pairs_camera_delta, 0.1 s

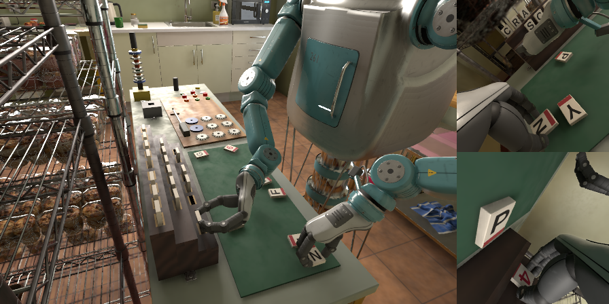R -51 142 552, -93 27 -23, 34 50 -80, 28, tips 15 23 125, 21 66 126, 4 67 126. L 181 214 540, -4 85 53, 96 -12 27, 28, tips 15 -23 124, 21 -67 125, 4 -66 125. Base. Camera 501, 3 -85 -53

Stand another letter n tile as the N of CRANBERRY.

R: position x=+1 y=+1 z=+1 rotation rx=+0.7 ry=-0.5 rz=+0.8 grip=-15 thumb thumb_x=+1 thumb_y=+4 thumb_z=-1 index index_x=+0 index_y=-3 index_z=-1 middle middle_x=+0 middle_y=-2 middle_z=+0 | L: position x=-1 y=-9 z=-7 rotation rx=-1.3 ry=+2.2 rz=+4.0 grip=-15 thumb thumb_x=+0 thumb_y=-6 thumb_z=-1 index index_x=+0 index_y=+3 index_z=-1 middle middle_x=+0 middle_y=+2 middle_z=-1 | base forward=+0 left=+0 turn_left=+0.0
